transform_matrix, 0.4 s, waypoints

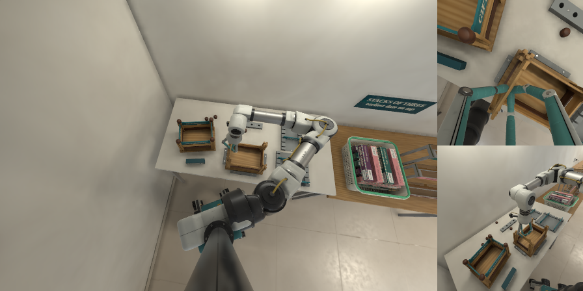R 366 -228 180, 3 2 -100, -47 -88 -3, 1, tips 0 -9 199, 3 4 199, -5 4 198. Base. Camera 33 -29 1133, 36 -13 -92, -34 -94 0
matrix: 0.884 -0.468 0.026 0.366 -0.468 -0.883 0.020 -0.228 0.013 -0.029 -0.999 0.180; gripper: 0.001; thumb: 0.000 -0.009 0.199; index: 0.003 0.004 0.199; middle: -0.005 0.004 0.198
base: 0.000 0.000 0.000

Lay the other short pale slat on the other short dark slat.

matrix: 0.884 -0.468 0.010 0.366 -0.468 -0.883 0.025 -0.228 -0.003 -0.026 -1.000 0.146; gripper: 0.014; thumb: 0.000 0.007 0.193; index: -0.015 -0.009 0.189; middle: 0.013 -0.007 0.190
